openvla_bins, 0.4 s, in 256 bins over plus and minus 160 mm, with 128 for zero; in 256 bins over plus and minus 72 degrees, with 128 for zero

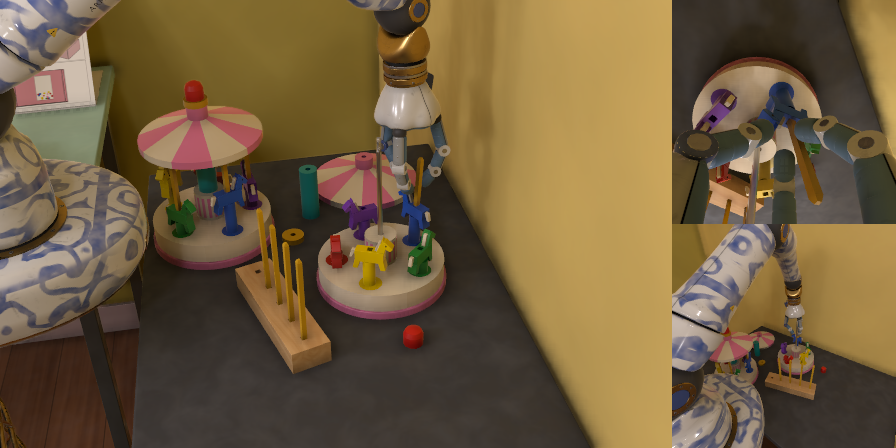R 108 -65 1216, 9 87 48, 62 33 -71, 20, tips 0 -18 147, 16 9 147, -15 9 147. Base. Camera 759, -4 -84 -55

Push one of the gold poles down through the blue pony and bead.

127 103 112 128 128 128 36 128 128 128 128 128 128 128 128 128 128 128 128
